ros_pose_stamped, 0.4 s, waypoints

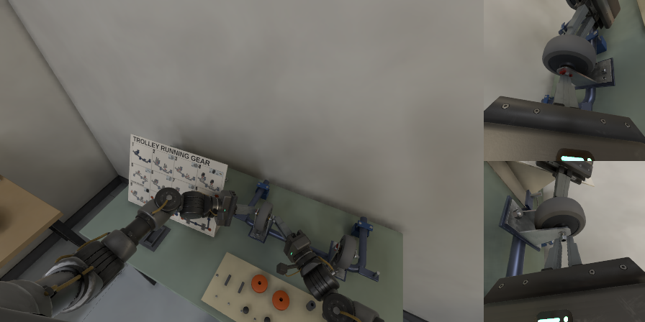R 503 -52 137, 80 60 0, 0 1 100, 12. L 534 40 136, 28 -89 -37, -55 17 -82, 0. Base. Camera 129 13 816, 68 10 -73, 15 -99 0
right_pose: {position: {x: 0.5033, y: -0.0524, z: 0.1367}, orientation: {x: 0.315, y: 0.635, z: 0.631, w: 0.316}}
right_gripper: {position: 0.0120}
left_pose: {position: {x: 0.5344, y: 0.0404, z: 0.1355}, orientation: {x: 0.320, y: -0.764, z: 0.558, w: 0.052}}
left_gripper: {position: 0.0000}
base: {forward: 0.0000, left: 0.0000, turn_left: 0.000}

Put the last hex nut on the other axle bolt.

right_pose: {position: {x: 0.5041, y: -0.0488, z: 0.1373}, orientation: {x: 0.314, y: 0.634, z: 0.632, w: 0.315}}
right_gripper: {position: 0.0003}
left_pose: {position: {x: 0.5335, y: 0.0387, z: 0.1360}, orientation: {x: 0.318, y: -0.764, z: 0.558, w: 0.053}}
base: {forward: 0.0000, left: -0.0002, turn_left: 0.000}
